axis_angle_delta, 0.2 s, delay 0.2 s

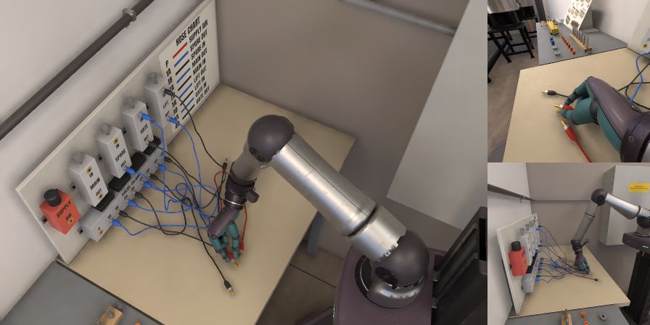R 443 -64 31, -42 47 -78, 74 67 0, 1, tips 15 35 125, 16 58 127, 7 44 67, -10 42 59, -21 41 53. Base. Camera 245 507 1280, 16 -57 -80, -96 -27 0

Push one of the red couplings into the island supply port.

position: -0.1 -0.1 -0.6; gripper: 0.0; thumb: 0.1 0.9 -0.2; index: 0.1 -0.9 -0.3; middle: 0.0 0.0 0.1; ring: 0.0 0.0 0.0; little: 0.0 0.0 0.0
